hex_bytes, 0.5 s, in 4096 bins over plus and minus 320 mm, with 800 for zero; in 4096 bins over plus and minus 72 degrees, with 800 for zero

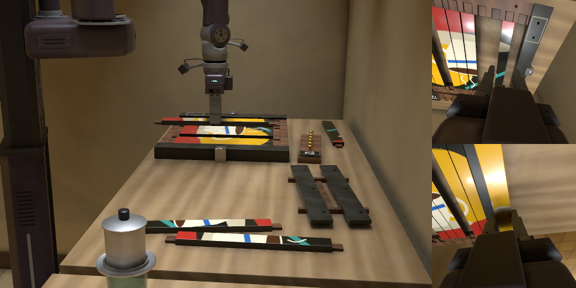R -2 327 1460, 0 100 0, -6 0 -100, 34. L 5 304 1844, 0 100 0, 13 0 99, 41. Base. Camera 456, 0 26 96, 100 0 0

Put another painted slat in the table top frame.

8306A87E8805804823BFF800800800800800800919800800800
